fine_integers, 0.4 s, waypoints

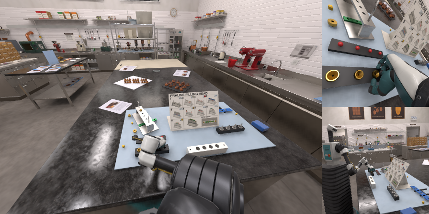R 285 -427 38, 1 0 -100, 18 -98 0, 20, tips 17 22 106, 17 71 107, 6 44 74, -10 40 66, -22 39 60. Base. Head -58 34. Camera 36 -79 666, 43 -70 -57, -85 -53 0
28544,-42724,3835,-31286,-2793,-80,1994,1662,2226,10630,1688,7071,10692,620,4370,7423,-988,4036,6601,-2157,3871,5993,0,0,0,-10164,5986

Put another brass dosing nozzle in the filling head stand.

28534,-42716,3711,-31259,-2781,-76,1356,1662,2726,10630,1689,6666,10792,622,4371,7433,-993,4060,6525,-2134,3864,5994,9,-3,2,-10156,5985
